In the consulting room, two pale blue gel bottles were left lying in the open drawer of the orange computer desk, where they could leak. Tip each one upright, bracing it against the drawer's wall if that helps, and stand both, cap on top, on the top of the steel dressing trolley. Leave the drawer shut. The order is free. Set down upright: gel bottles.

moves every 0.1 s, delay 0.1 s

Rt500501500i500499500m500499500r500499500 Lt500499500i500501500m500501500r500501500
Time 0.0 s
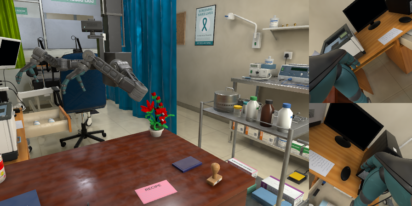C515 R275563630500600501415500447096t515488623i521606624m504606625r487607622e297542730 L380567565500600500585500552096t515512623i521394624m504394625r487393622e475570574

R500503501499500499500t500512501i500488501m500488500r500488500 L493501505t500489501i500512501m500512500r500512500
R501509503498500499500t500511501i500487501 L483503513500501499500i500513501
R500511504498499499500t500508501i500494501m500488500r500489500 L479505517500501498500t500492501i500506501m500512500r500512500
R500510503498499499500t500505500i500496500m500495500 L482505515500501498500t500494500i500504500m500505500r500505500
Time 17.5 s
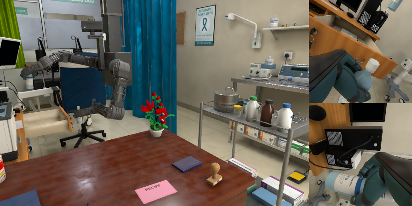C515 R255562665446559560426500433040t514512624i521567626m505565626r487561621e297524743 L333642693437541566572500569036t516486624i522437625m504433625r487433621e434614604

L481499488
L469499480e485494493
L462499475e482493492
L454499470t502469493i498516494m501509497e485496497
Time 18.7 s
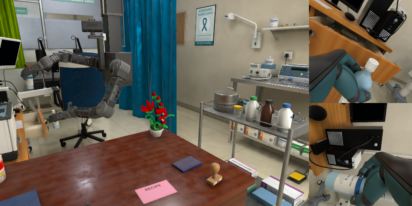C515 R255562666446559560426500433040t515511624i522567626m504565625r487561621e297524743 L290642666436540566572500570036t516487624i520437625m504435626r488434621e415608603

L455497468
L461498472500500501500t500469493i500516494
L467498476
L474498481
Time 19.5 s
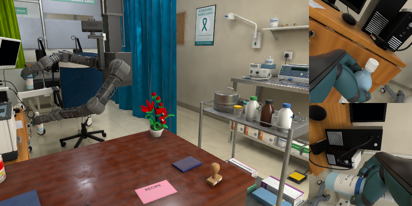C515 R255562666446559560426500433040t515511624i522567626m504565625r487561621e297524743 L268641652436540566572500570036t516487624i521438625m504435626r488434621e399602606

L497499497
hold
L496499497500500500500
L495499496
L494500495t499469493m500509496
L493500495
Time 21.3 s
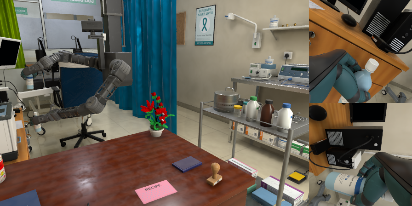C515 R255562666446559560426500433040t515511624i522567626m504565625r487561621e297524743 L265641650435540565571500571036t515487624i521438625m504434626r488434621e397601608

L499500498
hold
L498500498
L499499498
L507492501500501499500
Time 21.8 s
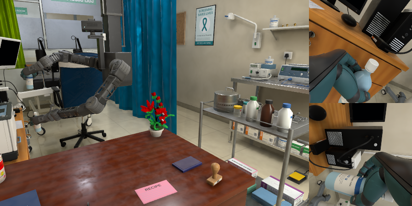C515 R255562666446559560426500433040t515511624i522567626m504565625r487561621e297524743 L265641650435540565571500570036t515487624i521438625m504434626r488434621e397601608

L517483503500501498500
L521468498499502496500
L518457489499502494500
L510448479499502494500e497450452
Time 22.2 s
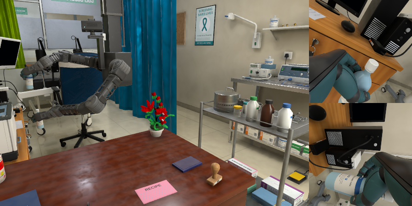C515 R255562666446559560426500433040t515511624i522567626m504565625r487561621e297524743 L271633650438543566572498569036t514486624i521437625m504434626r487433621e400597599

L504446473499502493500
L500445470499502493500
L498445470499503493500t502470494i500515495r500502500
L497447469499503494500e495437476
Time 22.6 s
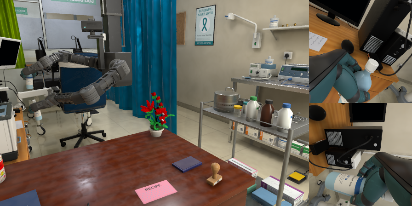C515 R255562665446559560426500433040t515511624i522567626m504565625r487561621e297524743 L273612640444549566573492567036t514486624i521437625m504434626r487433621e399577582

L496447468499503495500e500439480
L496448466500502496500m500511495r500503499e503444485
L497449465501503498500e507449488
L497450465501503501500e508453490
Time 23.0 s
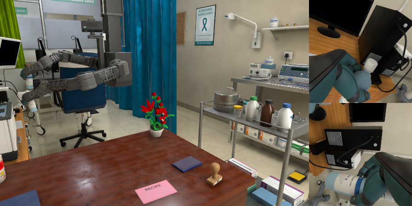C515 R255562665446559560426500433040t515511624i522567626m504565625r487561621e297524743 L272592627450554568575488565035t515486624i522437625m503433625r487433621e398553574

Re500500499 L498451464501503503500e511462493
L498454464502503505500e512472494
L499459466502504506500e513486494
L500464468502504508500
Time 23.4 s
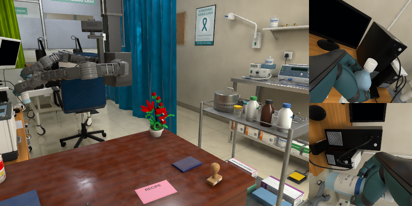C515 R255562665446559560426500433040t515511624i522567626m504565625r487561621e297524743 L271573612451551571579491561035t515486624i522438625m503433625r487433621e403538570

L500470472502503508500
L500478476502502508500
L500482482502502507500
L501489488501502505500
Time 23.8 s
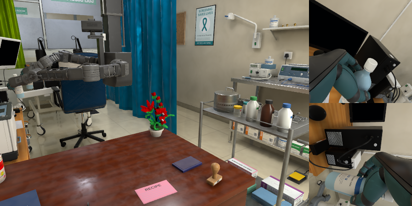C515 R255562665446559560426500433040t515511624i522567626m504565625r487561621e297524743 L271561602449543575582498557035t515486624i522438625m503433625r487433621e407540568

hold
hold
hold
hold
hold
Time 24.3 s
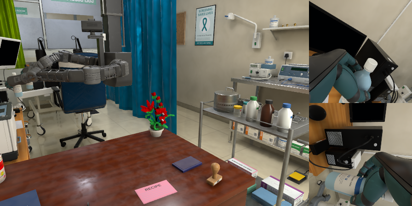C515 R255562665446559560426500433040t515511624i522567626m504565625r487561621e297524743 L271559600449541576583500556035t515486624i522438625m503434625r487433621e408544568

R500498500 L499498500
R500493500e500493500 L499493500e500492500
R500486500e500486500 L500486500e500484500
R499478499e500479500 L500478500e501478500
R499474499e500476500 L500474499e500476500
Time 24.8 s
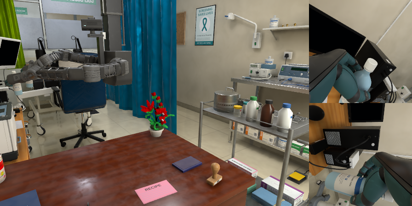C515 R255558666446559560426500433040t515511624i522567626m504565625r487561621e297521743 L271555600449541576583500556035t515486624i522438625m503434625r487433621e408541568

R500471500e500474500 L500471499e500474500
R500473500e500474500 L500473500e500474500
R500475500e500475500 L500475500e500475500
R500475500e500475500 L500476500e500476500
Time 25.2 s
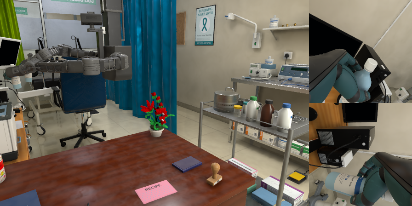C515 R255547665446559560426500433040t515511624i522567626m504565625r487561621e297511743 L271544600449541576583500556035t515486624i522438625m503434625r487433621e408531568

R500475500e500476500 L499476500e500476500
R500476500e500476500 L499476500e500476500
R500476500t501532494i498481494m500487495r501497499e500476500 L500476500e500476500
R500478500e500476500 L500477500e501477500
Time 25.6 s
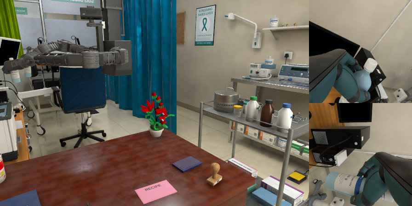C515 R255537666446559560426500433040t515511624i522567626m504565625r487561621e297502743 L271535600449541576583500556035t515486624i522438625m503434625r487433621e408521568

R500482500e500479499 L500483500e500479500
R500490500e500487499 L500490500e500486500
hold
hold
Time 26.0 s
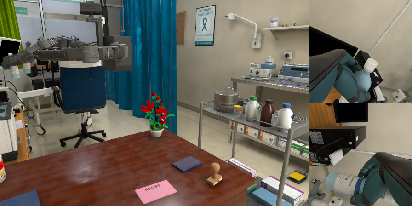C515 R255531666446559560426500433040t515511625i520567626m503564625r488560621e297493743 L271529600449541576583500556035t515486624i522438625m503434625r487433621e408513568

hold
R499498499
hold
hold
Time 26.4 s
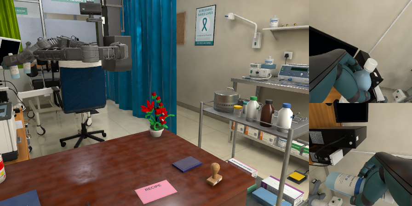C515 R255531665446559560426500433040t515511625i520567626m503564625r488560621e297493743 L271529600449541576583500556035t515486624i522438625m503434625r487433621e408513568

B500500502
B500501506
B500502511
L500499499t503470493 B500503516
B500504521
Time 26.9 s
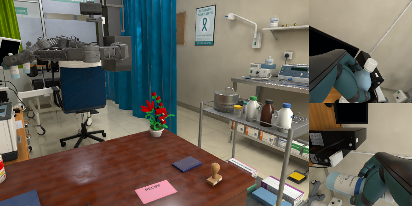C515 R256531663445559559427500432040t515511625i520567626m503564625r488560621e297493741 L273529598448541575582500557035t515486624i522438625m503434625r487433621e410513567

B500505525
B500506530
Lt500471494i498516494m501512495 B500507534
Rt500533493i500482494r501498500 B501508539
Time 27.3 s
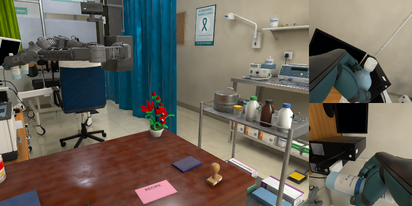C515 R260531650441559556431500427040t515511625i520567626m503564625r488560621e295493731 L281529586443541571578500562035t517485624i522437626m503434625r487433621e420513566

B501510543
B501512547
B502514551
B503516556
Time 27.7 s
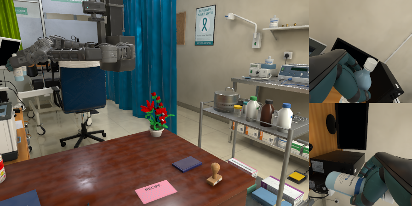C515 R268531629435559548440500420040t515511624i520567626m503564625r488561622e294493713 L297529568435541564570500571035t516486624i521437625m503434625r487433621e438513563

B504518560
B506520563
B507522566
B508524569
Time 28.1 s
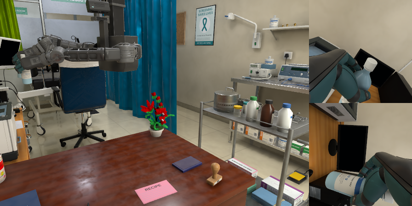C515 R285531598428559537454500411040t515511624i520567626m503564625r488561622e297493686 L324529543425541552558500582035t516486624i521437625m503434625r487433621e463512562

B511525573
B514527576
Lt499471493 B516529578
B519531581
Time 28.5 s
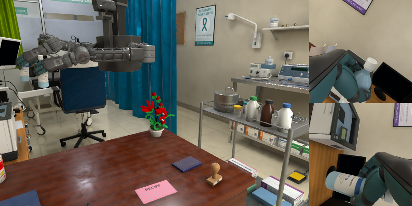C515 R312531563422559522473500404040t515511624i520567626m503564625r488561622e306493651 L361529517416541536540500592035t516486624i521437625m503434625r487433621e494513563

B522532583
B525533586
Rt499533494r500497499 B529533587
B533532589
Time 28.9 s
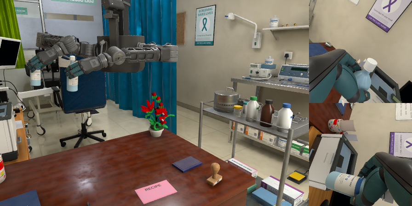C515 R351531526419559503496500400040t515511624i520567626m503564625r488561622e324493610 L409529492410541516518500598035t515486624i521437625m503434625r487433621e527512568

B536531590
B538530592
B541528593
B544525594
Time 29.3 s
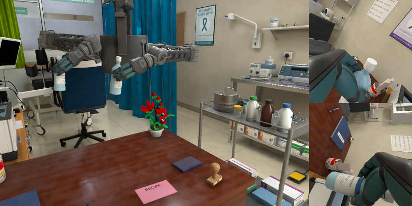C515 R399531492421559483521500402040t514511625i520567625m503564625r488561622e352493567 L464529474409541493492500600035t515486624i521437625m503434625r487433621e559513577

B547523594
B548520594
B549517594
B549514594
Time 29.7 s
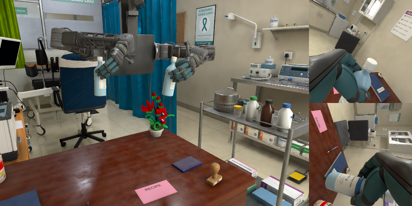C515 R454531467428559463546500411040t514511625i520567625m503564625r488561622e389493527 L521529467414541469466500594035t515486624i521437625m503434625r487433621e586513591

B550510593
B549506592
B548503592
B546500591
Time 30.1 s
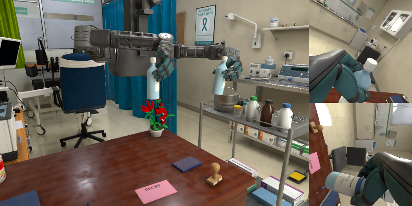C515 R508531454440559445568500426040t514511625i520567625m503564625r488561622e430493495 L573529471425541448443500582035t515486624i521437625m503434625r487433621e603513608

Rt501533493r500496499 B544497589
B541495587
B539493585
B536490583
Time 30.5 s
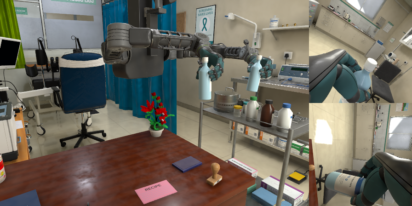C515 R557531453456559432584500446040t514511625i520567625m503564625r488560622e471493473 L616529486440541431424500565035t515486624i521437625m503434625r487433621e611513626

B533489581
B529489579
B526488576
B523488573
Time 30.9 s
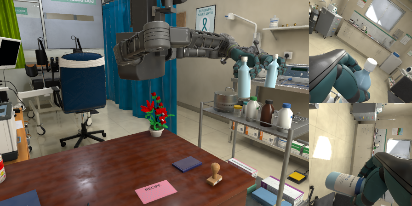C515 R596531462473559424594500466040t514511625i520567625m503564625r488560622e508493462 L646529508458541419411500546035t515486624i521437625m503434625r487433621e609513644

B521488569
B517488566
B515489563
B513490559
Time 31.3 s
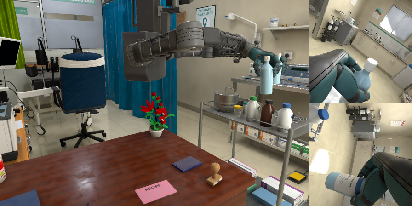C515 R624531478488559420599500486040t514511625i520567625m503564625r488560622e538493460 L664528533475541412404500528035t515486624i521437625m503434625r487433621e601513658

B511490555
B508491551
B507493547
B506494543
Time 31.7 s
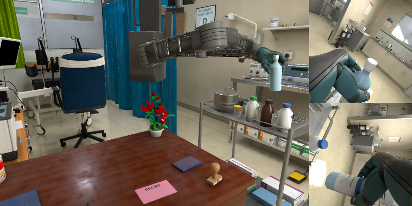C515 R642531495501559419600500502040t514511625i520567625m503564625r488560622e559493464 L673529555489541409401500512035t515486624i521437625m503434625r487433621e590513669

B505494539
B504495534
B503496530
B502497525
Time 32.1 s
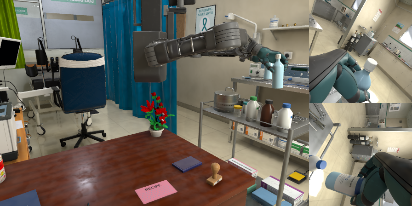C515 R652531509510559420599500513040t514511625i520567625m503564625r488560622e573493469 L675529572499541409400500501035t515486624i521437625m503434625r487433621e581513676

B501498521
B501498516
B501499511
B501499506
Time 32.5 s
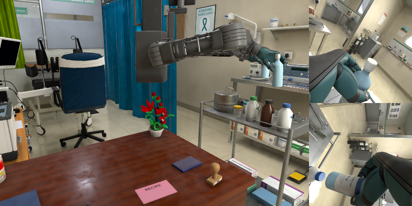C515 R656531518515559421598500519040t514511625i520567625m503564625r488560622e580493473 L675529583505541409400500495035t515486624i521437625m503434625r487433621e575513680

hold
hold
Rt502533493r500496498
hold
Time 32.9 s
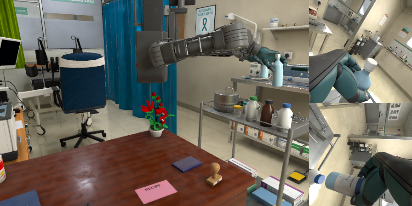C515 R657531519516559421598500520040t514511625i520567625m503564625r488560622e581493473 L676529584506541409400500494035t515486624i521437625m503434625r487433621e574513681

hold
hold
R509509503501500500500e502495507
R519520507502499500500e506499513
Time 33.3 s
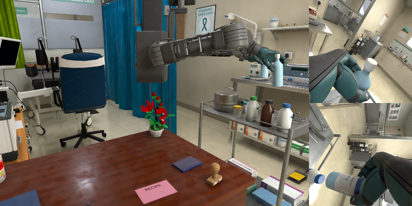C515 R657531519516559421598500520040t515511625i520567625m503564625r487560621e581493473 L676529584506541409400500494035t515486624i521437625m503434625r487433621e574513681

R529531510503499500500e510508518
R532539512503498500500 Lt499471494m502512495
R532545512503498500500
R530548512503498500500
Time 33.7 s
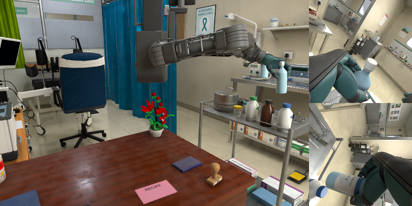C515 R667542523517562423598500521040t515511625i520567625m503564625r487559621e585496480 L676529584506541409400500494035t515486624i521437625m503434625r487433621e574512681

R526551510502498502500
R522552509502498503500t499533493i501483494r500497499
R516550506501498504500
R512546504501499504500
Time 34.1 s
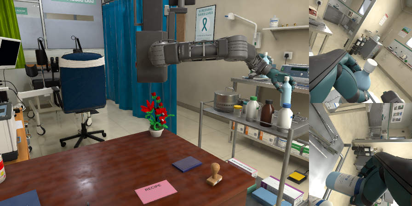C515 R677563527517564425597502523040t515511625i520567625m503564625r487559621e589506490 L676529584506541409400500494035t513486624i521438625m504434625r487433621e574512681

R510538503500499503500 Lt502471494i500515495
R508532503500499503500
R506524502500499503500
R504518500
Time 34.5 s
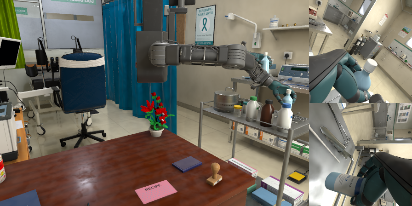C515 R681579529514565426597507525040t514511625i522566625m503564625r487560622e591515497 L676529584506541409400500494035t514486624i522438625m504434625r487433621e574512681

R502510500
R501504500500499500500
hold
Lt503470494
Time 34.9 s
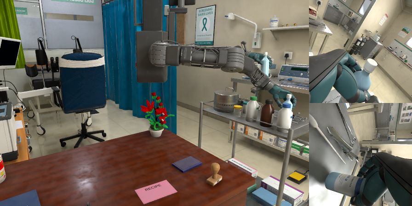C515 R682584529514566426596508525040t514511625i522566625m503564625r487560622e591518499 L676529584506541409400500494035t514486624i522438625m504434625r487433621e574512681

hold
R500500500t502533494
R500503500
R500505500
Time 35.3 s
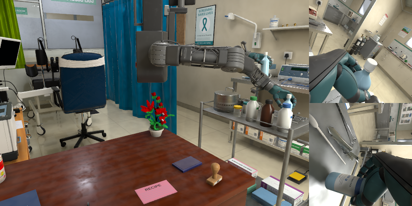C515 R682584529514566426596508526040t514511625i522566625m503564625r487560622e591518499 L676529584506541409400500494035t515486624i522438625m504434625r487433621e574512681

R500506500
R500506500
R500506500
R500506500
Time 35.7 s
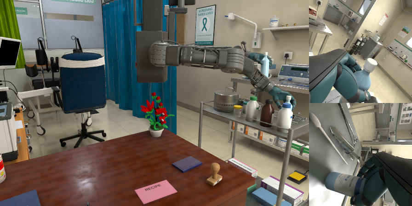C515 R682586529514566426596508526040t514511625i522566625m503564625r487560621e591519499 L676529584506541409400500494035t515486624i522438625m504434625r487433621e574513681

R500499500
hold
hold
hold
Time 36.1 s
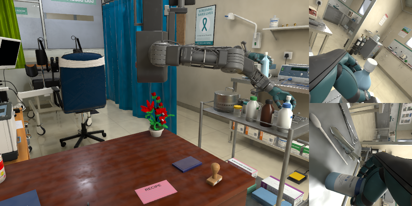C515 R682586529514566426596508526040t514510625i522566625m503564625r487559621e591519499 L676529584506541409400500494035t515486624i522438625m504434625r487433621e574513681

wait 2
R500500500t501518498i499492498m501494498r500498500
Rt500501500i500499500m500499500r500499500
Rt500498500i500502500m500502500r500502500 Lt503471494
Rt500496500i500504500m500504500r500505500
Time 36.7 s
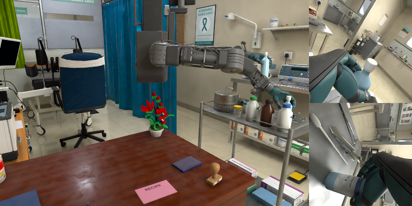C515 R682586529514566426596508526043t515508625i522567625m504564625r487559622e591519499 L676529584506541409400500494035t515486624i522438625m504434625r487433621e574512681

Rt500494499i500514500m500516499r500512500
Rt500485499i500525500m500522500r500526501
Rt500490499i500520500m500520500r501523501
Rt500499500m500513500
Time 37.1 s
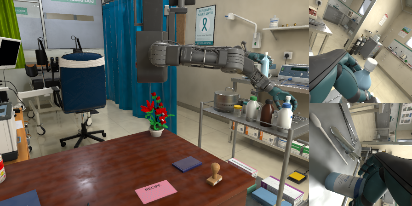C515 R682586529514566426596508526072t514497624i522586626m503582625r487578623e591519499 L676529584506541409400500494035t516486624i522438625m504434625r487433621e574512681

Rt501506500i499502500r501509499
Rt500506500
Rr500504499 L500505499500501500500
L499514496501503500500
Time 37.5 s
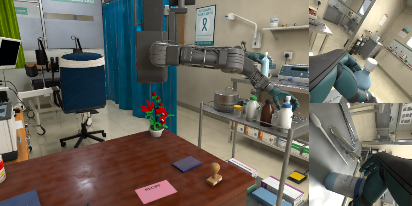C515 R682586529514566426596508526075t515501624i521591626m503591625r488591622e591519499 L676529584506541409400500494035t516486624i522438625m504434625r487433621e574512681

R500499500 L497527491503507500500
R500496500 L495538486504510500500
R499488500 L494548482504512499500
R498478500 L493552478504514499500
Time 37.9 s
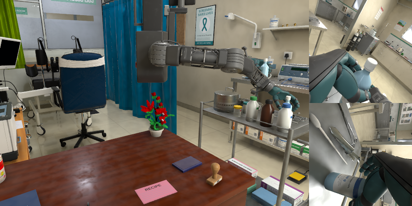C515 R682585529514566426596508526074t515502624i521591626m503591625r488592622e591519499 L674541580496544411400500504035t516486624i522438625m504434625r487433621e575520678

R497467499 L491553475504515499500e507534473
R495458496501501500500m501500500 L490551473504516498500e507529470
R493454494 L489547474504515497500
R490456491501500501500 L489542476503514497500
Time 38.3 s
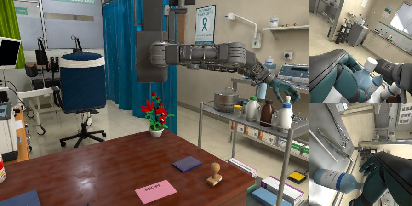C515 R681572528514566426596508525074t515502624i521591626m504591625r488592622e590512495 L669562570479549416403502526035t516486624i522438625m504434625r487433621e578535667

R489461490 L490536479502512498500
R489466489 L491530482501510499500
R490471490 L493523485501508499500t500471494
R491477492 L495518489501507499500
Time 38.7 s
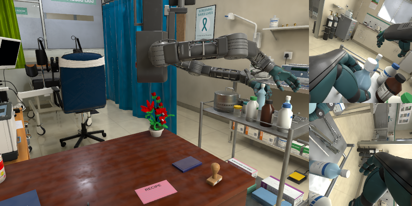C515 R676556524514567427596509526074t515502624i521591626m504591625r488592622e588503487 L664576562467551421409503541035t516486624i522438625m504434625r487433621e579543656

R494484494 L497512493501505499500
R497492497
hold
hold
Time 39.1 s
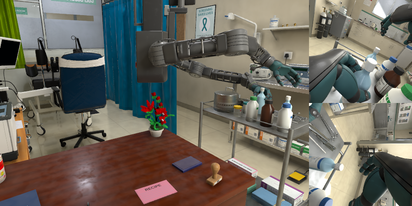C515 R674551522514567427596509526074t515502624i521591626m504591625r488592622e586499483 L663580560462552423411504546035t516486624i522438625m504434625r487433621e580545650

hold
hold
L500502500
L500504500
L500506500
